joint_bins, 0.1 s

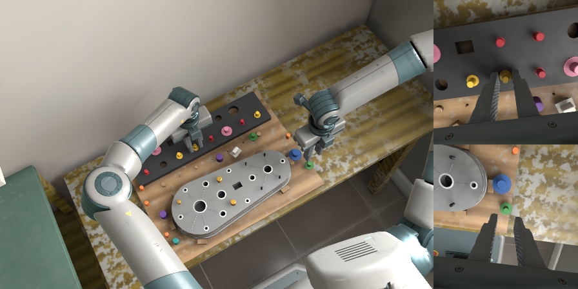R joints -47 140 42 135 104 -58 77, 438 -229 116, 0 0 -100, 0 -100 0, 28. L joints 101 14 -114 80 -75 72 -119, 674 47 45, 0 0 -100, 0 -100 0, 22. Torso joints 520. Base. Camera 52 203 1292, 42 -16 -89, -48 -87 -8

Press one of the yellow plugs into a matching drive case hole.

128 128 128 128 128 128 128 57 128 128 128 128 128 128 128 44 128 128 128 128
